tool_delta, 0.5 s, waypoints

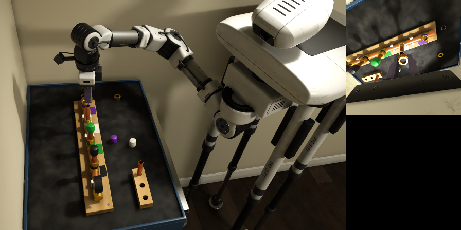R -165 749 831, 1 100 0, -15 0 99, 23. Base. Camera 923, 11 69 72, 99 -15 0

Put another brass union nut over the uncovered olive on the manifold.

R504495508500501494477 B500500500
